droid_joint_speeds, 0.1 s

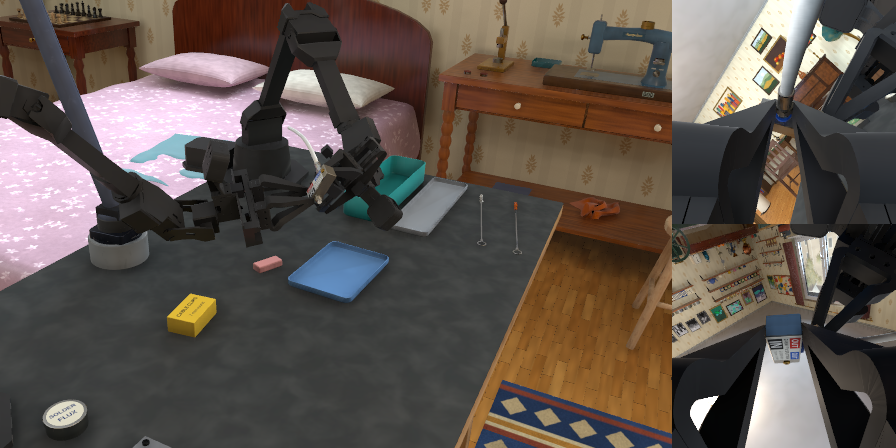R joints 72 26 112 -136 67 163, 349 3 981, 84 52 15, -54 82 20, 24. L joints 36 30 108 126 86 -19, 366 41 1006, -9 -94 34, -61 -22 -76, 11. Camera 676 -846 1373, -28 86 -43, 94 33 4

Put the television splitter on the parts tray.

[0.00, 0.00, 0.00, 0.00, 0.00, 0.00, 0.79, 0.00, 0.00, 0.00, 0.00, 0.00, 0.00, 0.99]
